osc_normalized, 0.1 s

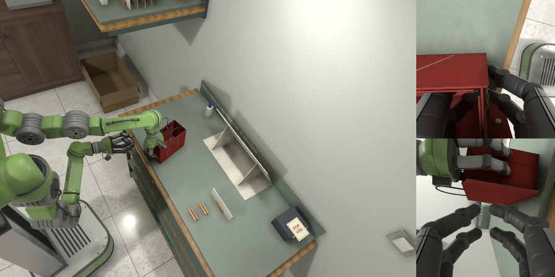R 519 -47 922, 91 -41 -4, -12 -15 -98, 10, tips 19 -13 147, 18 13 146, -18 13 147, -18 -13 146. L 584 -164 893, 0 -12 -99, -100 -1 0, 0, tips 19 6 146, 18 -7 147, -18 -5 146, -18 6 145. Base. Camera 130 -752 2108, 49 32 -81, 71 -69 15

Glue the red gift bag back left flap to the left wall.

[0.000, 0.000, 0.000, 0.000, 0.000, 0.000, 0.84, 0.000, 0.000, 0.000, 0.000, 0.000, 0.000, 0.000, 0.000, 0.000, 0.000, 0.000, 0.000, 0.005, -0.021, 0.000, -0.002, 0.007, 0.042, 1.00, 0.000, 0.000, 0.000, 0.000, 0.000, 0.000, 0.000, 0.000, 0.000, 0.000, 0.000, 0.000, 0.000, 0.000, 0.000]
